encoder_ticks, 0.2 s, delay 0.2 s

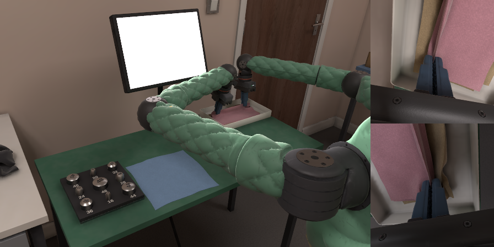R joints 87 20 -88 64 91 -96 -61, 961 -84 37, -14 -3 -99, 96 25 -14, 3. L joints 86 29 -87 87 74 -87 -18, 912 86 38, 20 5 -98, -95 -24 -21, 3. Torso joints 472. Base. Camera -360 696 727, 83 -29 -48, -31 -95 4
3042,2279,1046,2774,3083,953,1354,3,3022,2382,1063,3037,2891,1058,1843,3,472,0,0,2048

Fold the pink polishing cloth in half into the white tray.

3042,2277,1045,2773,3082,952,1354,24,3022,2382,1063,3035,2892,1058,1842,24,472,0,0,2048
